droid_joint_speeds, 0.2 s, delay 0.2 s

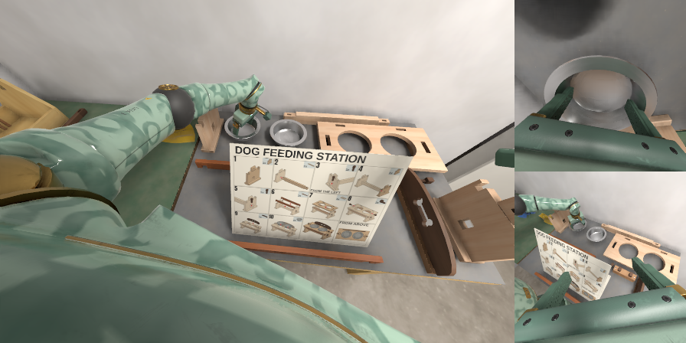R joints 65 71 -25 131 -105 88 -29, 413 -221 420, 47 59 -66, 84 -52 13, 110. L joints 75 24 -86 41 -141 90 -104, 613 334 32, 4 25 -97, -99 17 1, 93. Torso joints 352. Base. Camera 124 30 574, 48 23 -84, 43 -90 0

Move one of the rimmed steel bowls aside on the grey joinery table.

[0.00, 0.00, 0.00, 0.00, 0.00, 0.00, 0.00, 0.00, 0.00, 0.02, 0.00, 0.04, -0.01, 0.01, 0.02, 0.00, 0.000, 0.000, 0.000, 0.00]
